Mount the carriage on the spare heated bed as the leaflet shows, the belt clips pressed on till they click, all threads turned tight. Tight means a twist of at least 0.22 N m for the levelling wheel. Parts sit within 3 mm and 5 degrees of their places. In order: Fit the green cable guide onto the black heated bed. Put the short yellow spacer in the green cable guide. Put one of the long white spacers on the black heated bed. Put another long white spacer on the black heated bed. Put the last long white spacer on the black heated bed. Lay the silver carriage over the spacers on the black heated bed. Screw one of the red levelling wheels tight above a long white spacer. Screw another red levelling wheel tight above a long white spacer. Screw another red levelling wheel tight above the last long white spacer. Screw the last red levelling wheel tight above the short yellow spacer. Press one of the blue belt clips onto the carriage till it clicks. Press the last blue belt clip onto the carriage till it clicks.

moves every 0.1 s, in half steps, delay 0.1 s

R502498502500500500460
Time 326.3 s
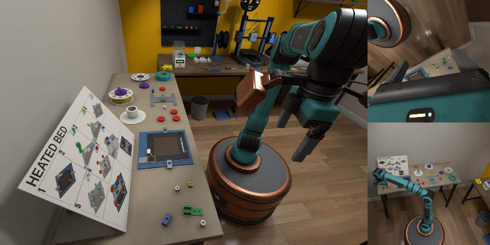C538 R570572325500600500485500401110

R492500501500500502460
R474506497501498506460
R447514491502496512460
R417522487502496516470
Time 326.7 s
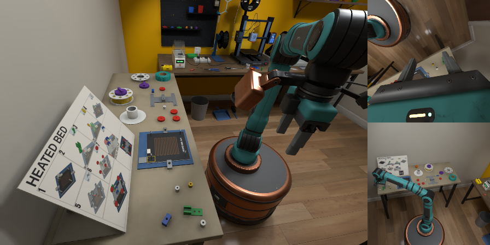C538 R567573325498600500486500401056

R390530481503494523500
R368536478503494527500
R354540474504492531500
R348540474504492533500
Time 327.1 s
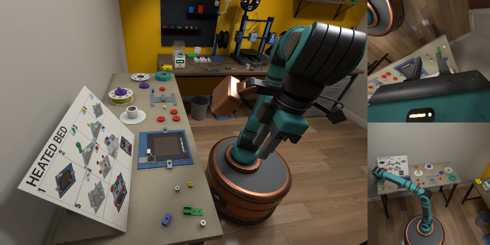C538 R552577322489599501489500401036

R348546476504492533500
R352554476502492531500
R368574478500494528500
R391598481501494524500
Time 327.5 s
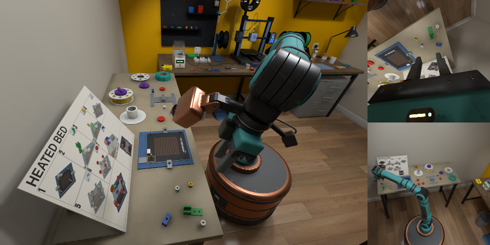C538 R524586317470595502494500400036

R427622486500496518500
R459640492
R482644498
R496636501
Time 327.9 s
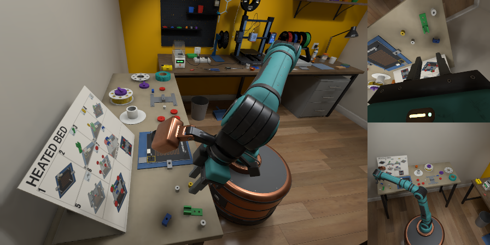C538 R512607314462592502496500400036

R502614502
R504590503
R504564503
R502542502
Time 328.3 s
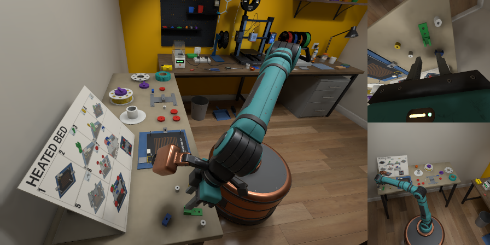C538 R511624314461592501496500400036

R502524502
hold
hold
hold
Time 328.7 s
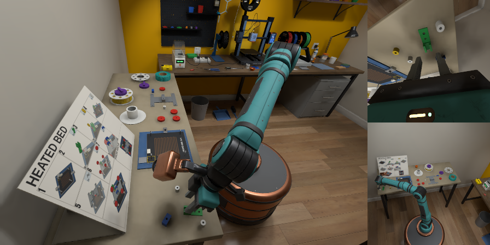C538 R511630314461592501496500400036

hold
R502496500
hold
R504494501
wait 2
R504494503
hold
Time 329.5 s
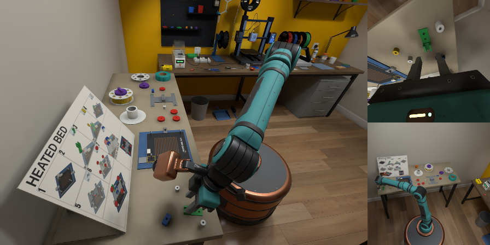C538 R512630314461592501496500400036

hold
hold
R502520500
R502542500502498500500
R502556500
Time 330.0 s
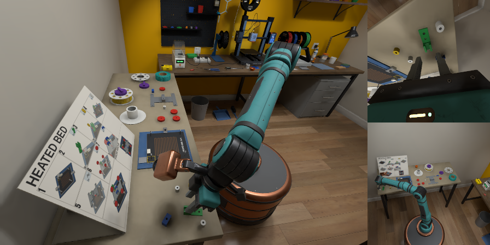C538 R512630314461592501496500400036

R502552500
R502536500
R502518500500500502478
hold
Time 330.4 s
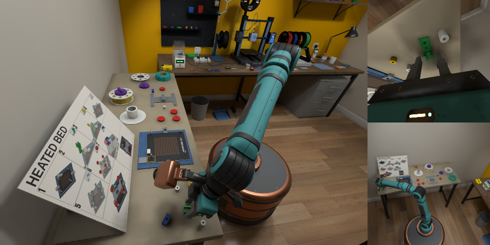C538 R512639314461592502497501400036

hold
hold
hold
hold
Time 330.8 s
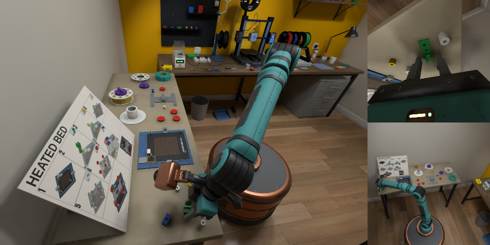C538 R512640314460592502497500400028

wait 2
R502494502
R502476502500500500490
R497458508
R476446531498496500500
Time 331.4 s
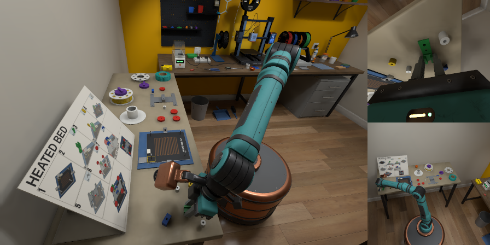C538 R512639314460592502497501400021

R450448558498494500500
R424458587500490500500
R409468605500488500500
R402476614500488500500
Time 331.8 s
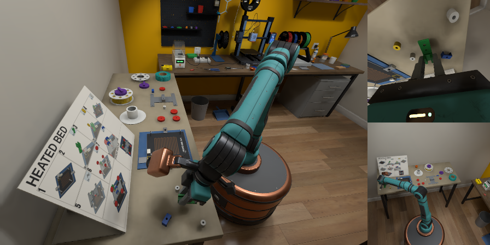C538 R505632321461592500500500400021

R400478618500488502500
R400476618500488502500
R400476618500488502500
R402478616500488502500
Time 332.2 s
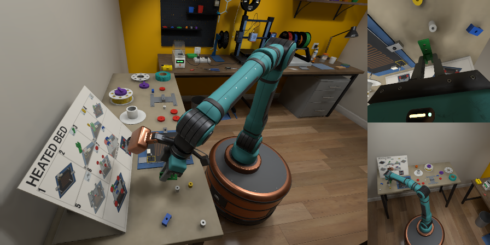C538 R488628339461592497507500400021

R405480610502488502500
R419486596502490502500
R435494576502492502500
R459506551
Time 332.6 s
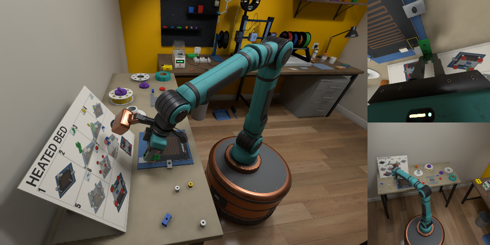C538 R472625357461592494514500401021

R480516528500498500500
R492516511
R500512502
hold
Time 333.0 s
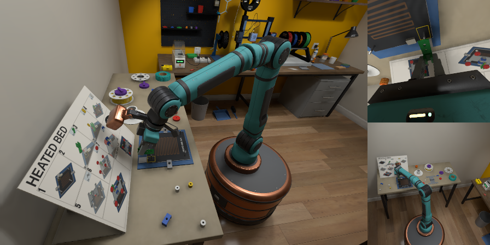C538 R466627363461592494516500401021

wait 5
R502498502
hold
hold
R504498503
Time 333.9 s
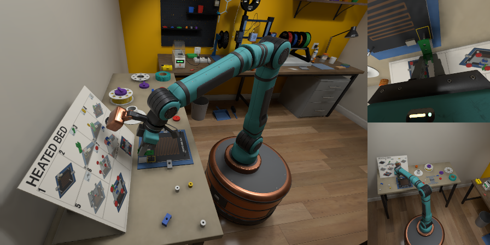C538 R466629363461592494516500401021

R504500503500498500500
R506504503
R504508503
R504510503
R502510500
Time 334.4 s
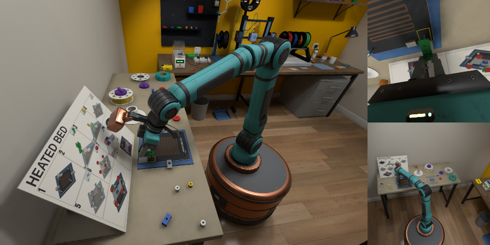C538 R467630363462592494517500401021

R502514500
R502496502
hold
R502496502
hold
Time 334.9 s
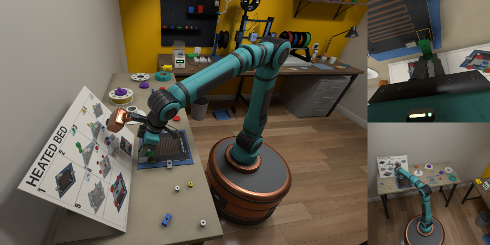C538 R466630363462592494517500401021

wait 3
R502498500500498500500
hold
R500500498
hold
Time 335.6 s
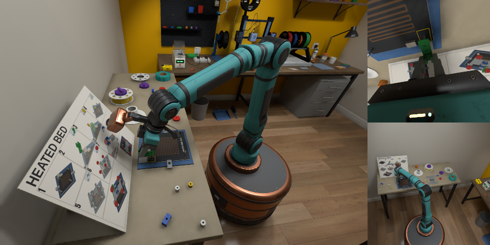C538 R467630363462592493517500401021

R502504500
R502506500500500502500
R504508503
R502508500
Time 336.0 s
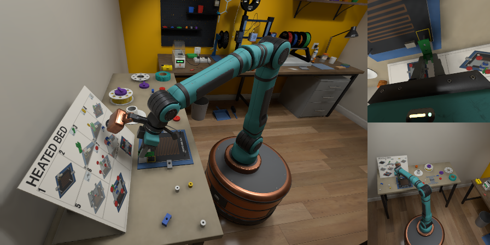C538 R466631363462592493517500402021

R502508502
R502510502
R502510502
R504510503
